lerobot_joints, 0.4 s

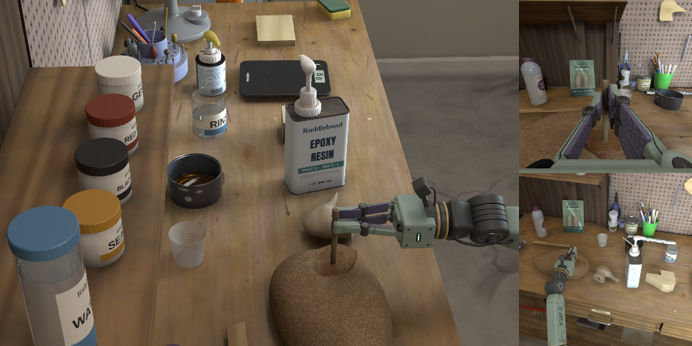R joints 98 62 -69 126 -138 37 28, 760 -263 1053, 100 -2 0, -2 -100 0, 9. Torso joints 610. Base. Camera 971 848 1980, -5 -80 -59, -100 7 0
{"j1.pos": 98.5, "j2.pos": 61.6, "j3.pos": -69.4, "j4.pos": 126.3, "j5.pos": -138.0, "j6.pos": 37.0, "j7.pos": 28.4, "grip.pos": 7, "t1.pos": 610.3, "forward.pos": 0.0, "left.pos": 0.0, "turn_left.pos": 0.0}

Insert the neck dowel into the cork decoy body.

{"j1.pos": 99.7, "j2.pos": 58.9, "j3.pos": -71.8, "j4.pos": 126.5, "j5.pos": -139.3, "j6.pos": 35.8, "j7.pos": 26.6, "grip.pos": 0, "t1.pos": 610.3, "forward.pos": 0.0, "left.pos": 0.0, "turn_left.pos": 0.0}
